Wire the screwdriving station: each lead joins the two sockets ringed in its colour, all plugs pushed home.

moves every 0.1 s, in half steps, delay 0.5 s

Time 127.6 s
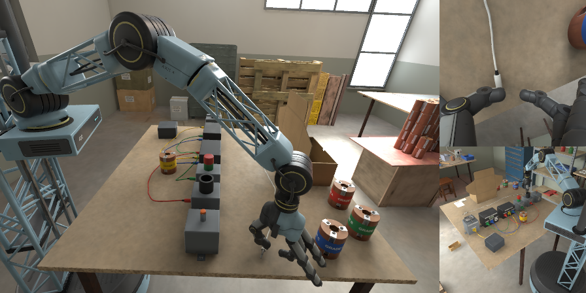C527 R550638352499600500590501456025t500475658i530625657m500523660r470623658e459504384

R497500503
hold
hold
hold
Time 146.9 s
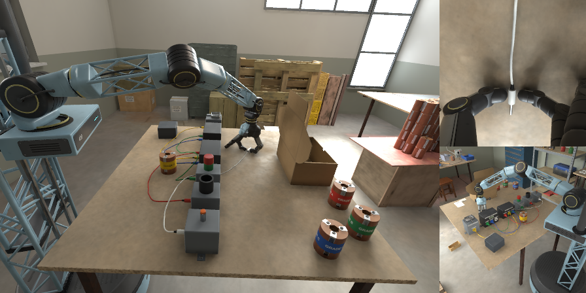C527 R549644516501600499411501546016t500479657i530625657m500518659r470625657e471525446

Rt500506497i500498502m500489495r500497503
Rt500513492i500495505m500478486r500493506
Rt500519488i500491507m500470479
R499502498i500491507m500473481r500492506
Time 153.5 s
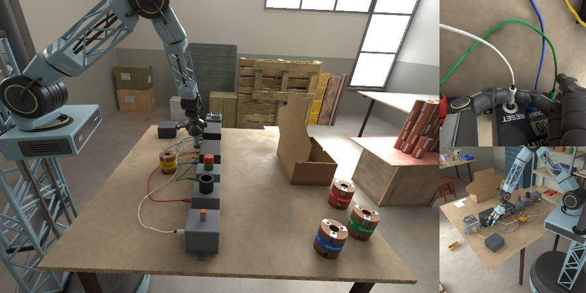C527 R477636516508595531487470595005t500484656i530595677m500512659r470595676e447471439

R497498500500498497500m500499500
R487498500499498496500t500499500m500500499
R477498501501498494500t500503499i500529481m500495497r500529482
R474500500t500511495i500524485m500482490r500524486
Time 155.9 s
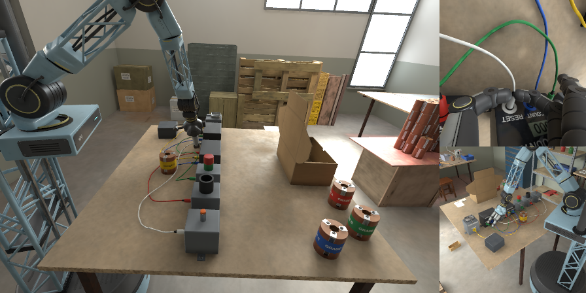C527 R476636516511594531484471594003t500486657i530597676m500512660r470599675e444469444

R503500500
R497500500
R497502500t500520487i500499500m500468476r500498500
Rt500516490i500503498m500473481r500503498
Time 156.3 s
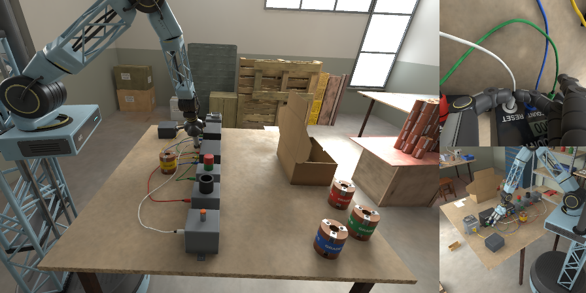C527 R476636516512594531483471594003t500486657i530597676m500512660r470599675e444469445

R500500500t500504496i500515491m500489492r500515491
R498500501t500492500i500523485m500506499r500524485
R497500500t500489501i500523484m500511500r500523484
Rt500488502i500516488m500512501r500513490
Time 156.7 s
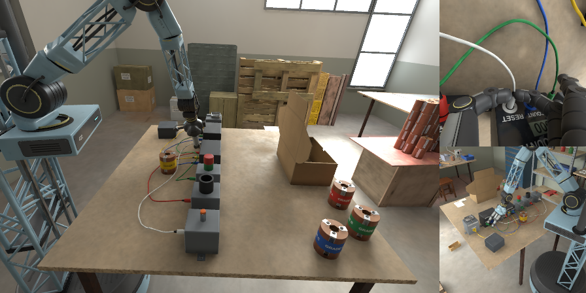C527 R476636516512594531484471594002t500486657i530597676m500512660r470599675e443468447

R496498498t500492501r500506495
R495490497t500497500m500503500
R491482495
R485458494491500502500m500499500
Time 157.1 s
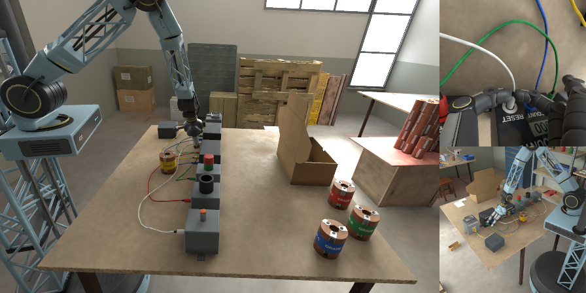C527 R476636516512594531484471594007t500483656i530613666m500514659r470615665e443468447

R473432496482500507500
R469412500472500510500e468462464
R468408505465500514500e454456510
R469412515463500515500e448458540
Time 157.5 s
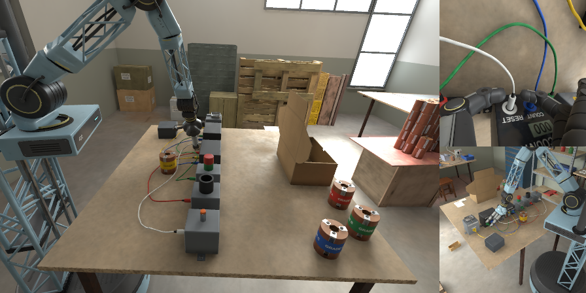C527 R475635516512594531484471594026t500475657i530625657m500524660r470624658e441466446

R470426514472500513500e455468537
R479448507484500508500
R491476502
hold
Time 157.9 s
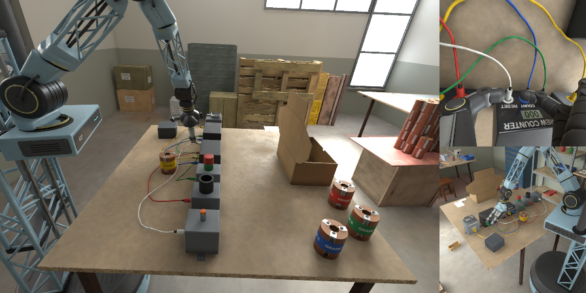C527 R469620514508598517485484598025t500475657i530625657m500523660r470624658e434458441

hold
hold
R500498500
hold
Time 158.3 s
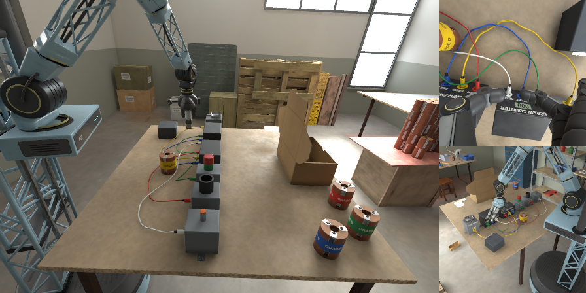C527 R464607516501600501485499599025t500475657i530625657m500523660r470624658e427453445

hold
hold
hold
hold
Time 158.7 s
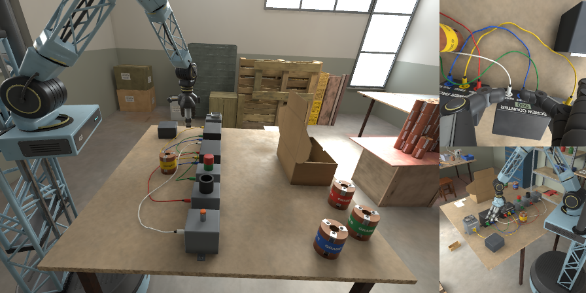C527 R464607516500600500485500599025t500475657i530625657m500523660r470624658e428453445

hold
hold
hold
hold
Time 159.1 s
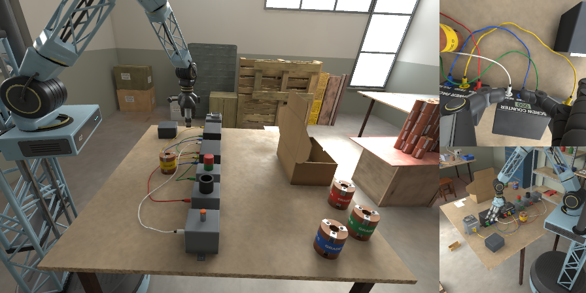C527 R464607516500600500485500599025t500475657i530625657m500523660r470624658e428453445

hold
hold
hold
hold
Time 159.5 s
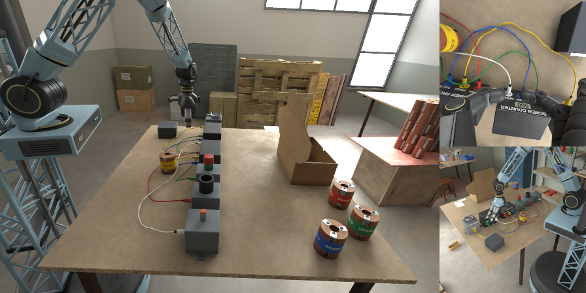C527 R464607516500600500485500599025t500475657i530625657m500523660r470624658e428453445

done
